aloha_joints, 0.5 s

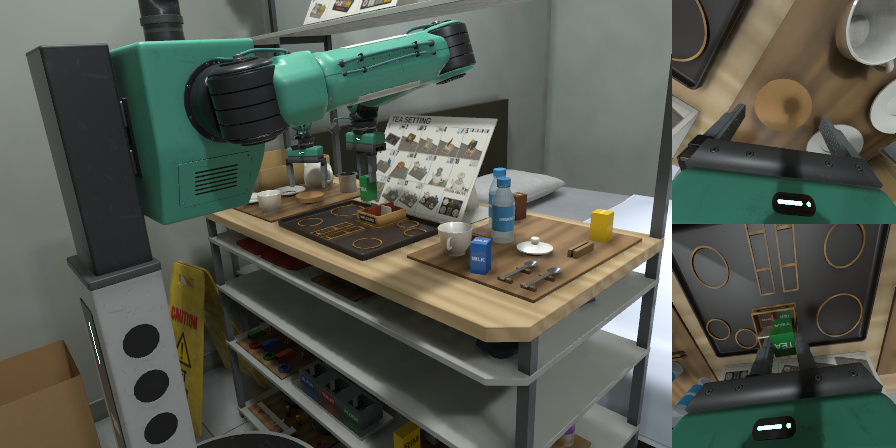R joints 98 12 -106 92 97 -76 79, 562 36 137, 0 -1 -100, 2 100 -1, 30. L joints 75 58 -85 98 -99 83 -113, 589 363 70, 0 0 -100, -45 89 0, 110. Torso joints 688. Base. Camera -306 -942 427, 58 76 -30, 78 -63 -8
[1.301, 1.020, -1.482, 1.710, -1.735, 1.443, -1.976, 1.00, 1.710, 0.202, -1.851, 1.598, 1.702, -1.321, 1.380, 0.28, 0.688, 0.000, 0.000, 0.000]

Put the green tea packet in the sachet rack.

[1.300, 1.021, -1.482, 1.710, -1.735, 1.443, -1.977, 1.00, 1.691, 0.196, -1.859, 1.593, 1.680, -1.300, 1.416, 0.00, 0.688, 0.000, 0.000, 0.000]
